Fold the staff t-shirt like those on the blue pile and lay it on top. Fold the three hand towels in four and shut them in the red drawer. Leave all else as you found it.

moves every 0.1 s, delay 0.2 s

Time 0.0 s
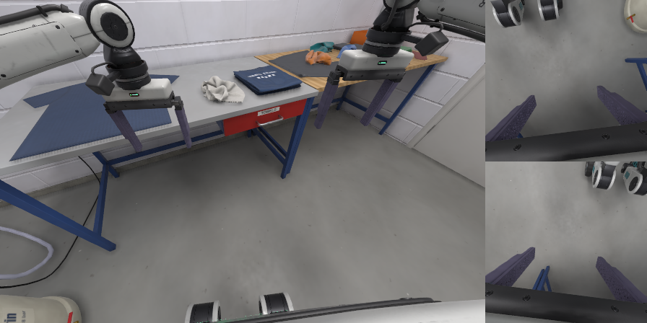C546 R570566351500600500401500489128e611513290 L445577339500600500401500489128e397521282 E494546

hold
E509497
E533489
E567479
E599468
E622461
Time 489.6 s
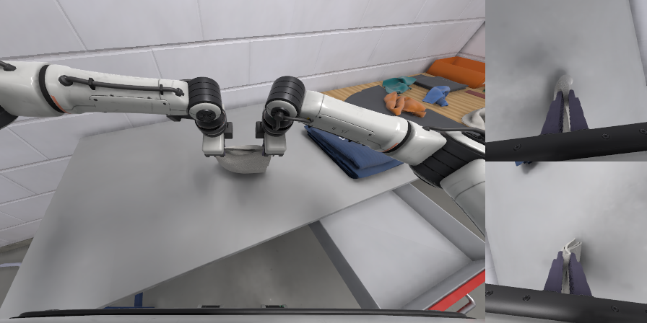C548 R520595354500590543501543410011e589548300 L483595354499590543499457590011e414520298 E500548

R497476519503500500500 L497476519
R496477519503500500500 L496477519503500501500
R497479518503500500500 L497479517503500501500
R497483515503500500500 L497483515503500500500
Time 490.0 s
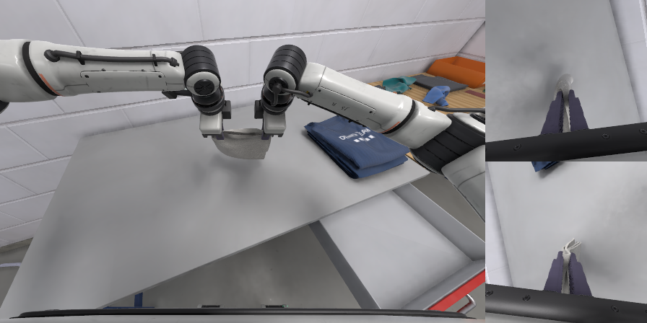C548 R519585361500589546501546411011e586544302 L482585361499589546499454589011e415518298 E500548

R498487511 L497487512
R498491508 L498491508502500500500
R499495504501500500500 L499495504
R500499501
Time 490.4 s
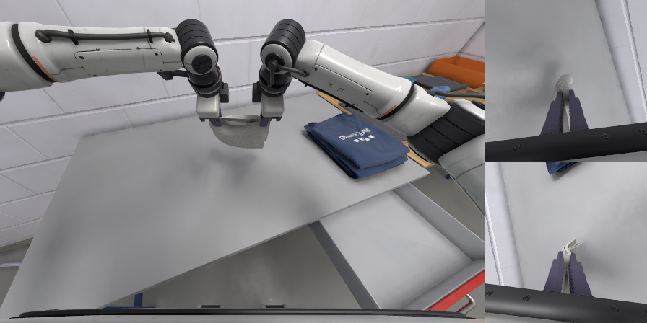C548 R517577369500588548501548412011e582539303 L480577368499587549499451587011e416515297 E500548

hold
hold
hold
hold
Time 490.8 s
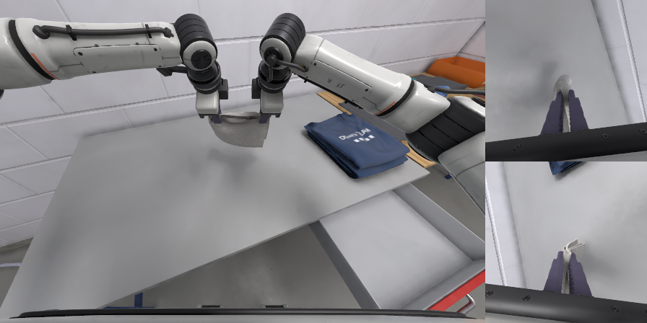C548 R517577369499587549501549413011e582539303 L480576368499587550499450587011e416515297 E500548

hold
B499500498
B496500489
L500500500500500500500 B491500476
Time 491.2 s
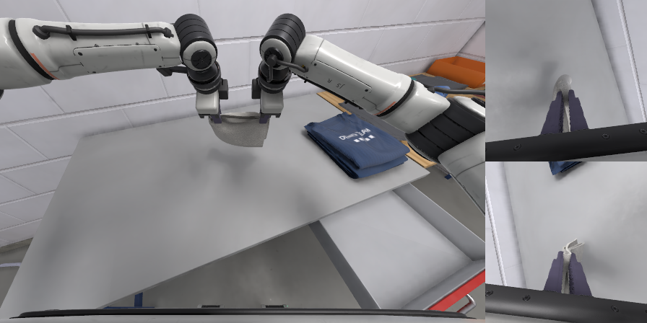C548 R517577369499587549501549413011e582539303 L480576368499587550499450587011e416515297 E500548

R502499500 L502499500 B486500463
B482501451
B479501442
R501500499 L501500500 B476502435
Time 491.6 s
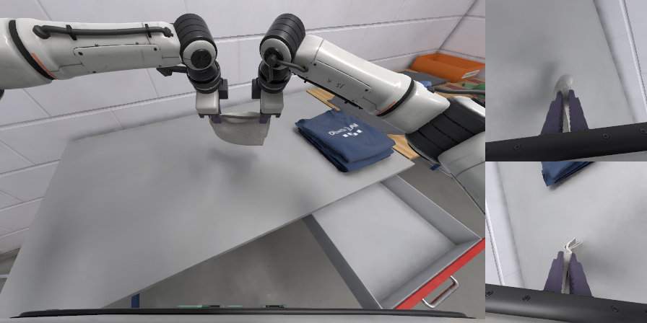C548 R517577369500587549501549413011e584539300 L480577369499587549499451587011e418515298 E500548

R501500499500501500500 Le501496499 B474502429
B473502426
L500499499 B473502427
B474502429
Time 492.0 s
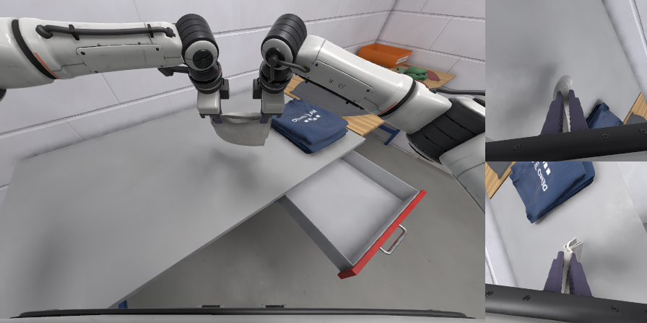C548 R518577369500587549501549413011e585539299 L481577369499587549499451587011e419514298 E500548

B476501434
B478501441
B482501450
R499500500 L499500500 B486501461
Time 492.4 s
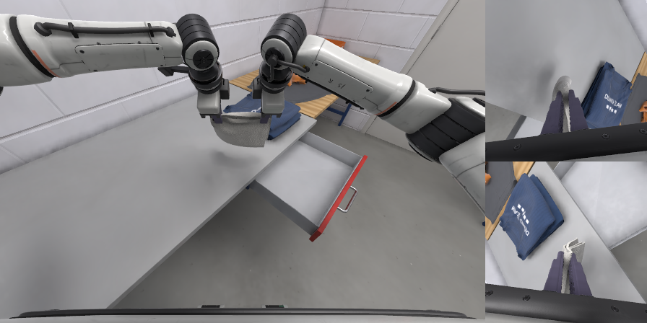C548 R518577369500587549501549413011e582539303 L481576369499587550499450587011e417514298 E500548

L498500501 B490500473
B495500487
R498500500 L498500500 B503500492
B514500484
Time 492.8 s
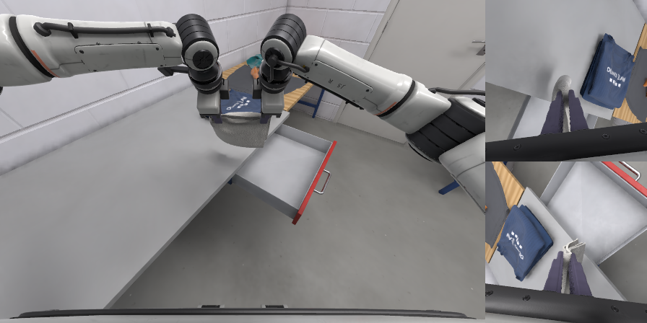C548 R518577369500587549501549413011e582539303 L480576369499587550499450587011e416514298 E500548

R501501502 L500502501 B526499468
L503502502 B537498453
B545497442
L501500501 B551497435
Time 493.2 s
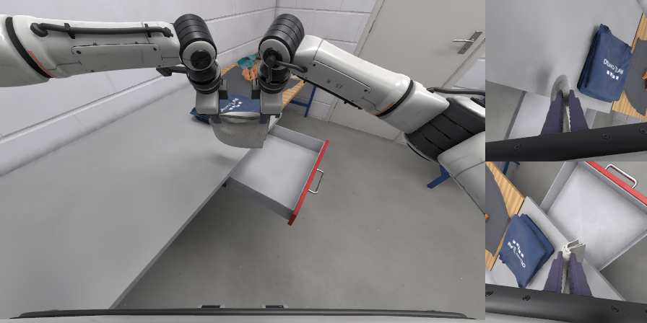C548 R518576369500587549501549413011e584539304 L480576369499587550499450587011e418515302 E500548

R501501500 B554497431
L501500500 B553497432
R501500500 L501500500 B549497437
B542498446
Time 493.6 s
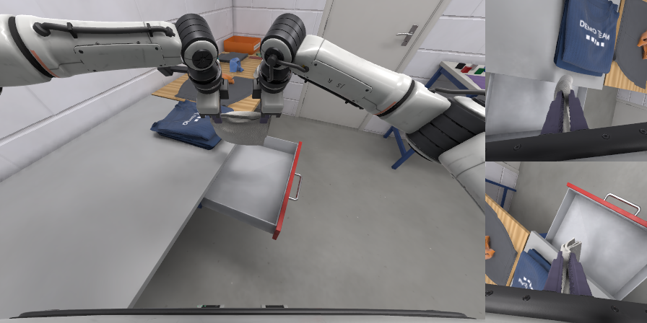C548 R518577369500587549501549413012e585539304 L481576369499587549499451587011e419514302 E500548

B533498458
B522499472
R499499498 L498499498 B509500488
R497498498
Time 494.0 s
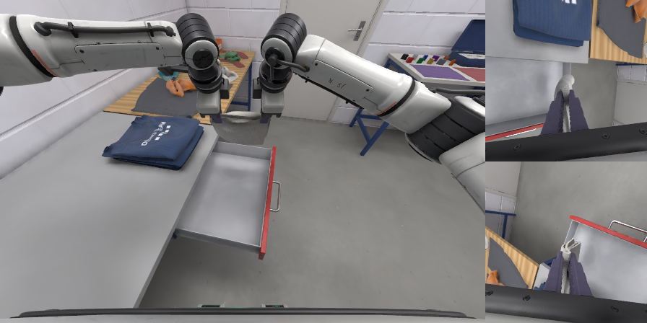C548 R518577369500587549501549413012e583539303 L481577368499587549499451587011e417514299 E500548

R497498498
hold
hold
L500500501
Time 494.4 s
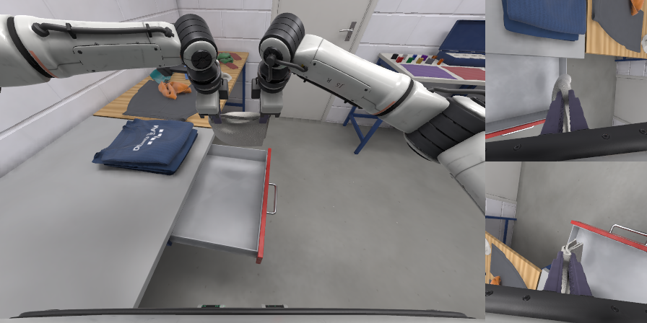C548 R517576369500587549501549413012e582539304 L480576369499587550499450587011e416515298 E500548

hold
hold
hold
hold
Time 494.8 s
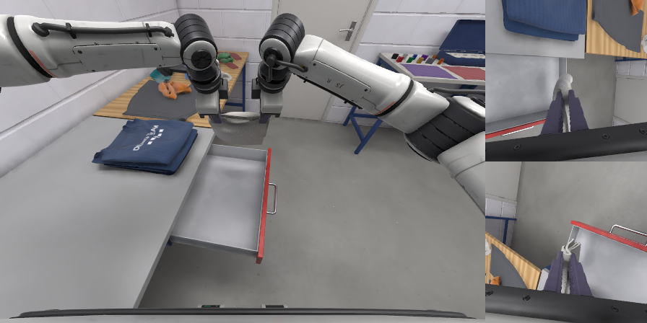C548 R517577369500587549501549413012e582539304 L480576369499587550499450587011e416514297 E500548

hold
hold
hold
hold
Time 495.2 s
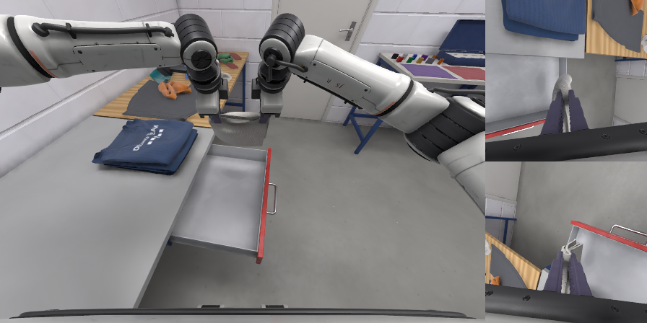C548 R517577369500587549501549413012e582539303 L480576369499587550499450587011e416514297 E500548

hold
hold
R499503503 L499503504
R499506506500501500500 L499506508500501500500
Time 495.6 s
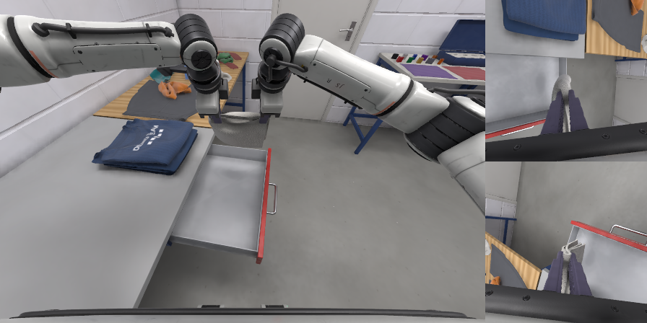C548 R517577369500587549501549413012e582539303 L480576369499587550499450587011e416514297 E500548

R498509509501502500500 L498509512501502500500
R497511511 L498512515502502500500
R497514513501502500500 L497515518501502500500
R497516514502503500500 L498516519501503500500
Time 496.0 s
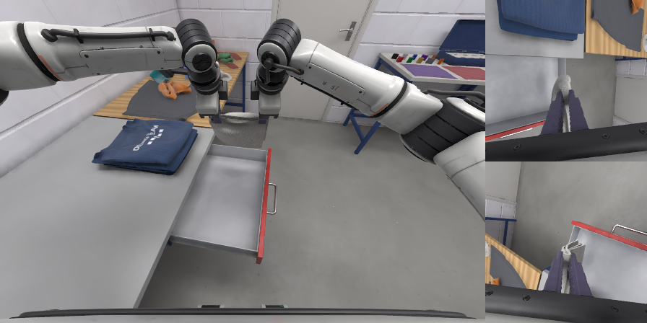C548 R517579372501587549500549413012e580540304 L480579372500587550500450587011e416516298 E500548

R497518514502503500500 L498517519502503500500
R497518514502502500500 L497518518502503500500
R497518513501502500500 L498518517502503500500
R498519512501503500500 L498519517502503500500
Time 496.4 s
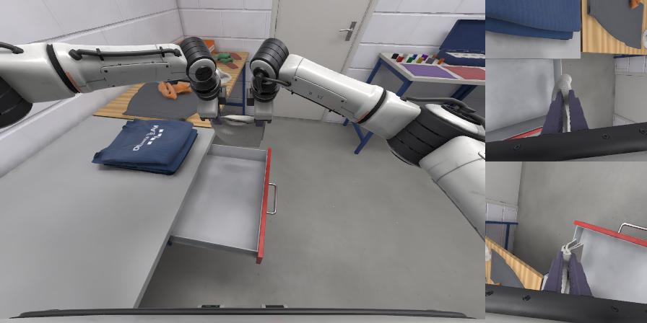C548 R515587378503586551496551414012e575544305 L478587381502586551504449586011e418523300 E500548

R498519511502503500500 L498519516502503500500
R498519511502502500500 L498519515501503500500
R499519511502502500500 L499519513501503500500e505510502
R499520510502503500500 L499520513502503499500e504510502
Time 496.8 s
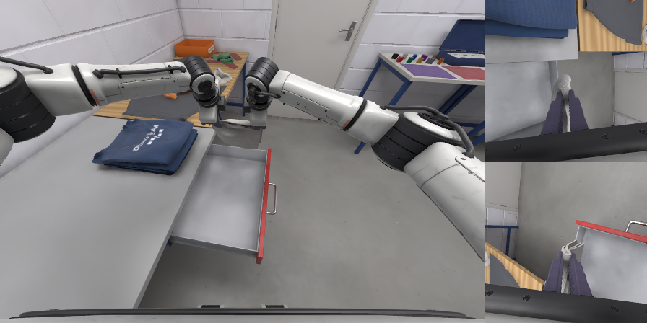C548 R514595384505585552493553415012e571547305 L477596388504585553507447585011e421529302 E500548

R499520509501503501500 L500520512
R499520509501502501500 L500520511502502500500
R500521508502502500500 L500521509502503500500
R501521507502503500500 L500521508501503500500
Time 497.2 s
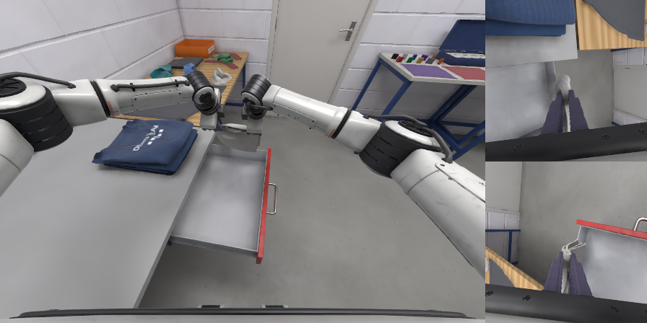C548 R514603388507584553490554416012e568550305 L477603393507584554510446584011e423533302 E500548

R500521506 L501521508501502500500
R501521506501502500500 L501522507502502500500
R501524506502501499500 L501523506
R500525506 L501524506502501500500
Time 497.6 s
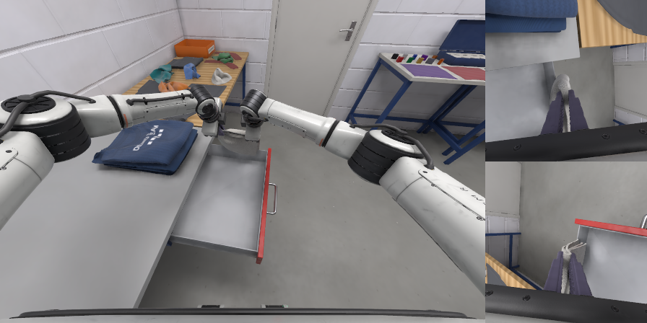C548 R514613391508583555487555418012e564554304 L477613397509583555512445582011e426539303 E500548

R501525505502500500500 L501525505502500500500
R501524504502500500500 L500525504502500500500
R501521501502500500500 L500521501502500500500e505509499
R499517497502500500500 L499517498503500500500
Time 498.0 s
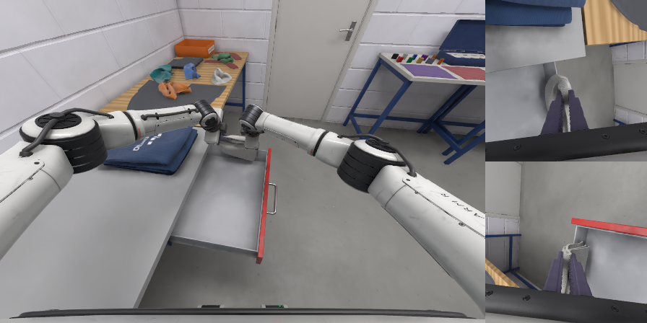C548 R514625394509582557487558419012e560560302 L478625400509582557513443581011e430548303 E500548

R498514488503500500500 L498513489503500500500
R497512480 L496512480502500499500
R497512477502500500500 L496511477502500499500
R497513478 L496513478
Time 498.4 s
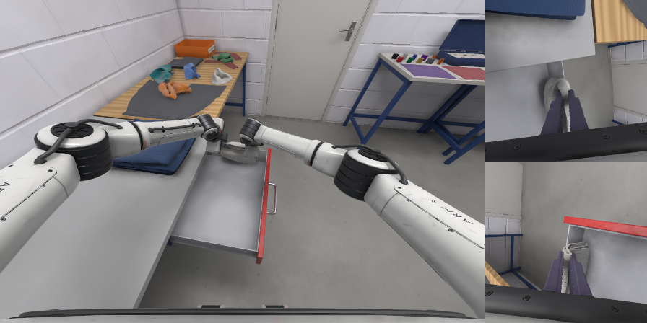C548 R514632392509580559487560421012e561564301 L477632398509580559513440579011e428550302 E500548

R496514480 L496515480
R497515482 L496515481
R497516482 L497516481
R497516482e502514493 L497516482
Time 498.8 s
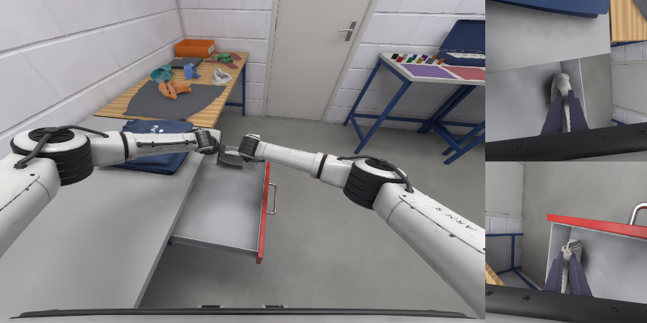C548 R512637382509579561487562422012e566568299 L476637388510579561513438578011e420551300 E500548

R497517482499501500500e500516492 L497517483499500500500
R497517482497501500500e499515492 L497518483497500501500e496504498
R497518482496500500500 L497518482496501501500e500503500
R497518483495500501500 L497518483495501501500
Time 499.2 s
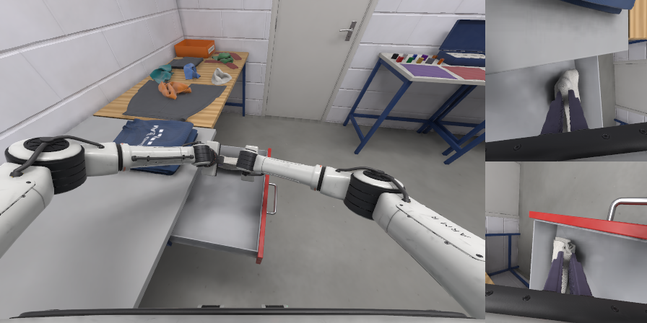C548 R511645374509579560487561422012e567574296 L474645380510579560513439578011e416555298 E500548

R497517485496500501500 L497517485495500501500
R498515488496500501500 L498515487496500501500
R498511491 L499511491
R498507493498500500500 L499507494498500500500
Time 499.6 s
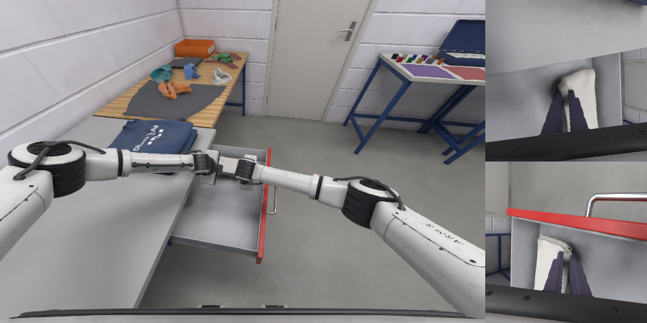C548 R510653367509583555486556418012e567578293 L473653373509583555514444582011e416557298 E500548

R499504496 L499504496
R500501499499500500500
hold
hold
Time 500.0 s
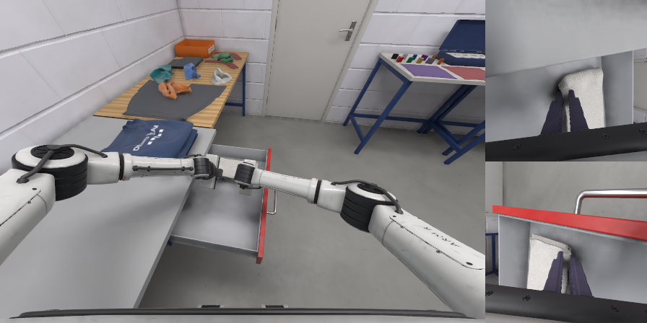C548 R509656364509584553486554417012e566580292 L473656370509585552514447584011e416558297 E500548

R500500500497500501506 L500500500497500501507
R500499499495499501514 L499499499495500501515
R499498498493498501500 L499498497493500502500
R499498495490498501527 L499498495490500502531
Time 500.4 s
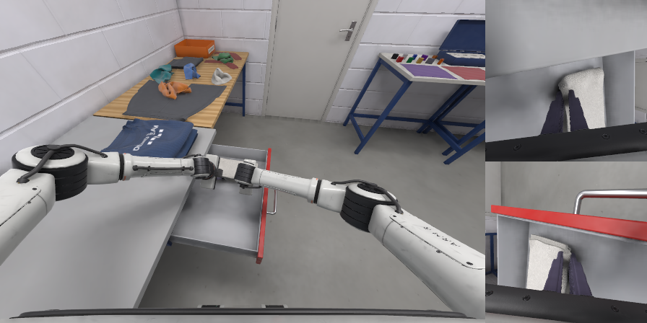C548 R509656364508586551486552416012e566580293 L473656370508586551514448584011e416558297 E500548

R498495489488497502500 L499495490488500502500
R497493484488496502500 L498493484488500502500
R496490480490496501500 L497490479490500502500
R496488479492496501500 L496488478491500501500
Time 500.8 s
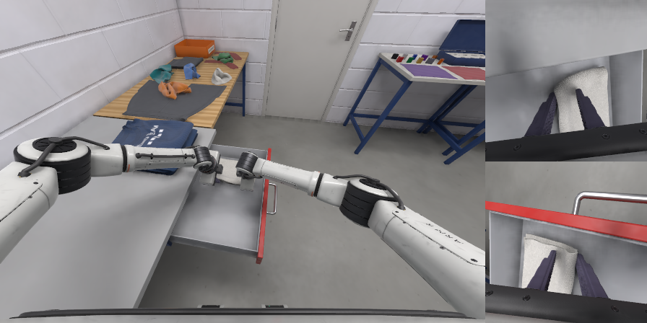C548 R508655361505592539488539409042e567577294 L472655367506592539515461591042e418555299 E500548

R498485486494497501500 L497484486494500501500
R500481495497497500503 L499480496e497485502
R500476500498498500500 L500476500498500500503
R500473500498498500500 L500473500
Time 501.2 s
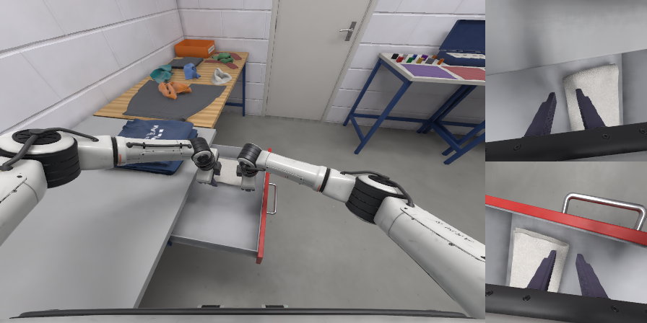C548 R507649353501596527493527404042e569575295 L471649359504596527516473595042e416550299 E500548

R500473500 L500474500499500500500
R500476500499499500500 L500476500499500501500
R500481501499499500500 L500480500
R500486501 L500485501499500500500
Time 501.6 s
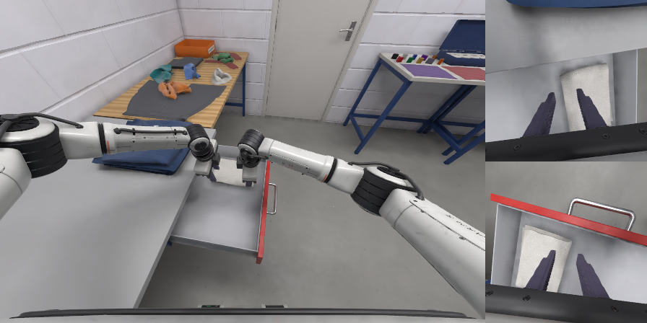C548 R507638353501597525496525403045e571571297 L471638359504597525516474595045e413544299 E500548

R500492500 L500493500
hold
R500500500500499500500
hold
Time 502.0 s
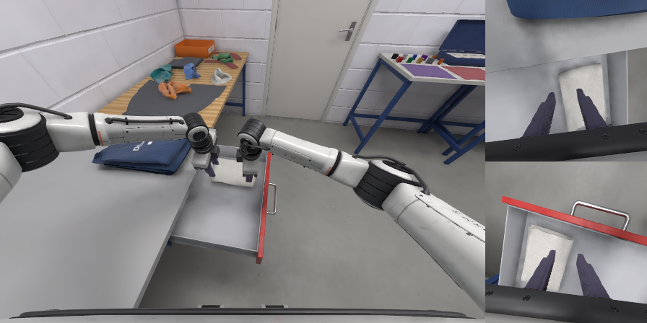C548 R507632353500597525497525403045e572568298 L471632359504597524516476596045e413540299 E500548

hold
R501493498499498500500 L500492498
R502485495498496500503 L499483495499499500503
R504478492498494499500 L499475491498499500500e494483499
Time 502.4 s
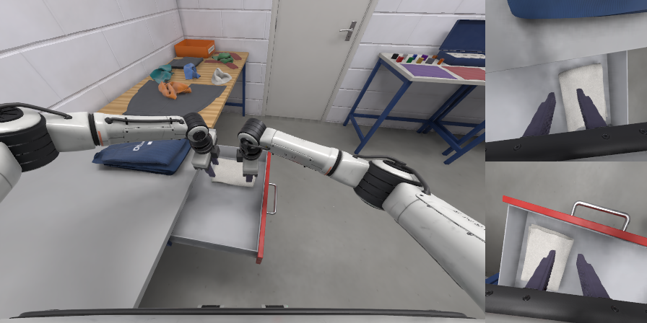C548 R507631353500597524498524403045e572567299 L471631359504597524516476596045e412540299 E500548

R506473489497492499500 L498469489498499501500
R507467487496490500500 L497464487498499501500
R509466486496489500500 L497462486497499500500
R510468487496489499500 L496465486496498500500
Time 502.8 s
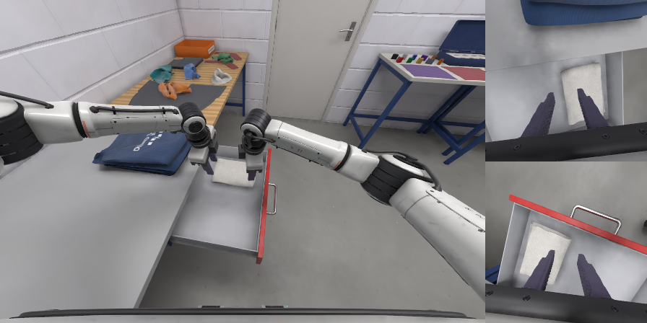C548 R509623350499598521507521403048e575564299 L470622356503597522515477596048e410534298 E500548

R511472488495489499500 L494470486
R513477489496487499503 L493477486497499501500e493485494
R514481490498484499500 L492482486497498501503
R516484491498483498500 L491485487
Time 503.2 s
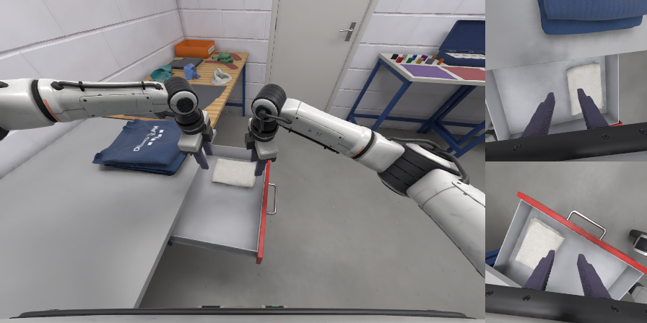C548 R513609344496599515524516404048e581558300 L469606349503598519513481597048e405527295 E500548

R517484491498483498500 L490485488499498500500
R518484491498483498500e519482497 L489486488498498500500
R520485491499483498500e521478496 L488487487498498500500
R521486491499483498500e520484494 L487487487
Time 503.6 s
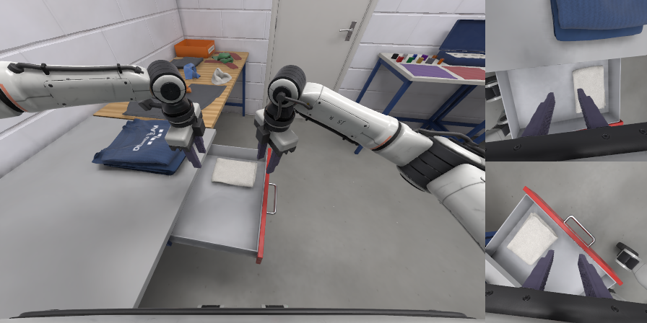C548 R520600340495599511547512413051e588554299 L465598344502599517510483598050e401522292 E500548

R521487491498483498500e518490493 L486487487499498500500
R521487491498483498500e517487493 L486489488498498500500
R521488491498483498500e518484492 L486490489498498500500
R521489491498483499500e519486490 L485490489498498501500
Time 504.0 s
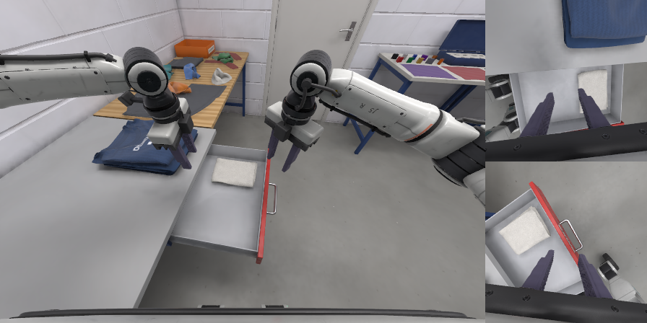C548 R529594336495600509569509428051e597547297 L459592338501599515507485599051e395520287 E500548

R521489491498483499500 L485491489
R522490492499483498500e516488490 L486492489499499500500
R521492492499483498500e515487490 L486493489498498500500
R520493492498483498500e514491490 L485493490498498500500
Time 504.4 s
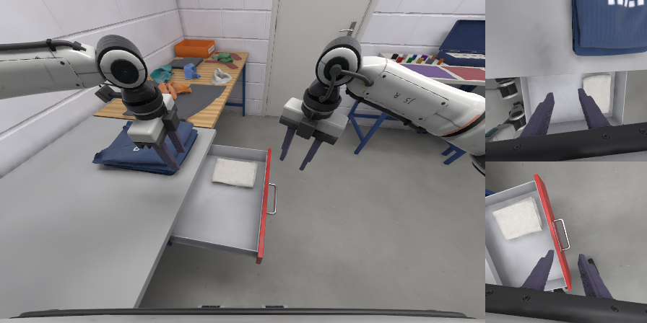C548 R540589331496600505587506451051e607540292 L452588332501599513505487599051e388518281 E500548

R520494492498483498500 L486495491499498501500
R519495492499483498500 L487496492499498501500
R518495493499483498500 L487496492498498500500
R517497494498483498500e510493491 L488498492498498500500e495501494
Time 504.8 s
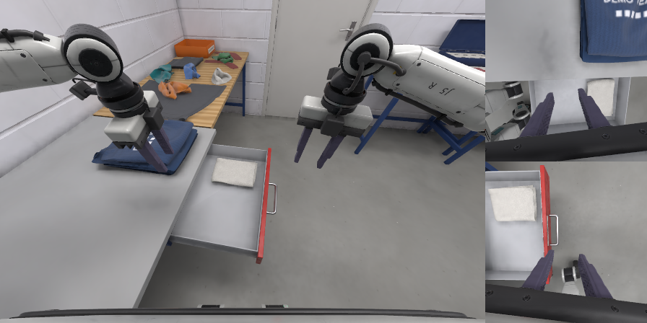C548 R549585328498600502597503476051e613536287 L446585328500599511502489599051e384518276 E500548

R515499494498483498500e510489491 L489499493499498500500e493499491
R514500494499483499500 L490500493
R514500494500483499500 L490500493499499500500
R513499494501483499500 L490500494
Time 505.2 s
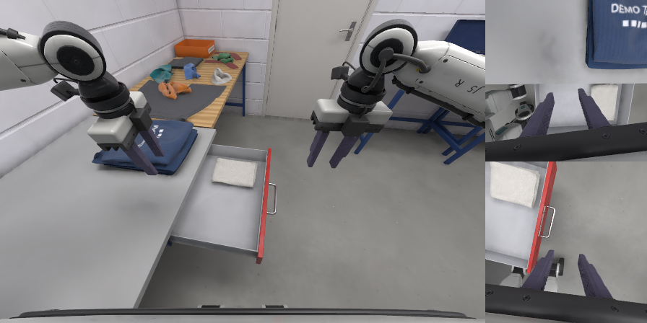C548 R556584325500600500600500502051e617534283 L441584324500600509499491600051e380518272 E500548

R513500495501483500500 L490500494499499500500
R513500495500483500500 L491500494
R512500495500483499500 L491500495500499500500
R512500495500482499500 L491500495
